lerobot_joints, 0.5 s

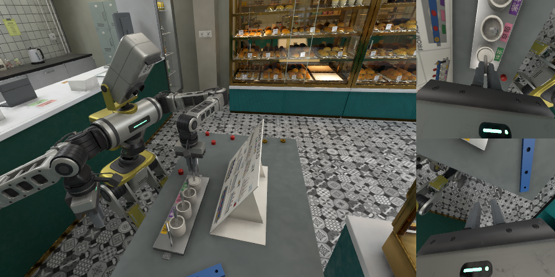R joints 107 88 -82 126 -74 110 -11, 295 -360 1043, 0 0 -100, 78 -62 0, 23. L joints 99 18 -89 107 -81 91 16, 359 8 979, 0 0 -100, -96 -29 0, 9. Torso joints 384. Base. Camera 783 -521 1529, -46 72 -52, 86 51 -6
{"right_j1.pos": 107.4, "right_j2.pos": 88.3, "right_j3.pos": -82.3, "right_j4.pos": 125.7, "right_j5.pos": -74.4, "right_j6.pos": 109.7, "right_j7.pos": -11.3, "right_grip.pos": 21, "left_j1.pos": 98.7, "left_j2.pos": 18.2, "left_j3.pos": -89.4, "left_j4.pos": 107.4, "left_j5.pos": -81.2, "left_j6.pos": 90.7, "left_j7.pos": 16.0, "left_grip.pos": 8, "t1.pos": 383.7, "forward.pos": 0.0, "left.pos": 0.0, "turn_left.pos": 0.0}

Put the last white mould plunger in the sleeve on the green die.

{"right_j1.pos": 107.4, "right_j2.pos": 88.3, "right_j3.pos": -82.3, "right_j4.pos": 125.7, "right_j5.pos": -74.4, "right_j6.pos": 109.7, "right_j7.pos": -11.3, "right_grip.pos": 21, "left_j1.pos": 96.9, "left_j2.pos": 18.3, "left_j3.pos": -91.0, "left_j4.pos": 108.0, "left_j5.pos": -83.5, "left_j6.pos": 89.1, "left_j7.pos": 16.3, "left_grip.pos": 0, "t1.pos": 383.8, "forward.pos": -0.2, "left.pos": 0.0, "turn_left.pos": 0.0}
